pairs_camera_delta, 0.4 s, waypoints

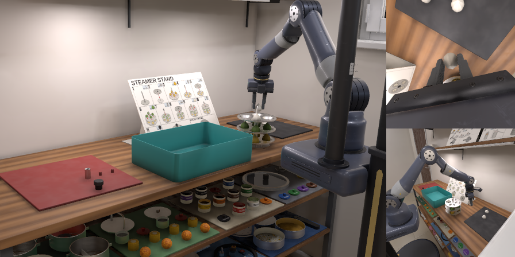R 293 -101 2020, -3 90 43, 100 5 -3, 30. Base. Camera 543, 3 -97 -26

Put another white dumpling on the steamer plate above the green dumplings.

position x=-12 y=-12 z=-94 rotation rx=-0.2 ry=-1.5 rz=-0.5 grip=-1 | base forward=+0 left=+0 turn_left=+0.0
